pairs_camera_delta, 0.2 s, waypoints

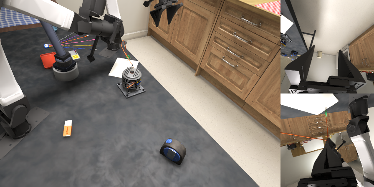R -88 -218 789, 56 -14 82, -74 -53 41, 0. L 115 -355 937, 22 93 31, 83 -34 44, 75. Camera 533, 8 -71 -69

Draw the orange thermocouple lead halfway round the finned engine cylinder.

R: position x=-24 y=+11 z=-13 rotation rx=+0.2 ry=-0.5 rz=-1.0 grip=+1 | L: position x=+0 y=+0 z=+0
